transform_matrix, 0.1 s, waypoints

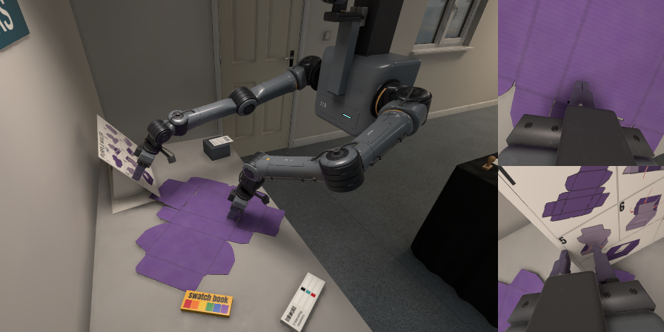R 830 -243 151, 51 -18 -84, -34 -94 0, 42. L 537 7 20, 32 -23 -92, -59 -81 -1, 0. Base. Camera 825 726 760, -38 -75 -55, -90 44 2
right matrix: 0.792 -0.336 0.510 0.830 -0.285 -0.942 -0.178 -0.243 0.540 -0.004 -0.841 0.151; gripper: 0.042
left matrix: 0.740 -0.591 0.322 0.537 -0.544 -0.807 -0.230 0.007 0.396 -0.005 -0.918 0.020; gripper: 0.000
base: 0.000 0.000 0.000

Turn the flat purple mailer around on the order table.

right matrix: 0.788 -0.345 0.511 0.828 -0.289 -0.939 -0.188 -0.248 0.544 0.000 -0.839 0.150
left matrix: 0.746 -0.593 0.304 0.529 -0.551 -0.805 -0.219 0.010 0.374 -0.004 -0.927 0.006; gripper: 0.005
base: 0.000 0.001 0.001
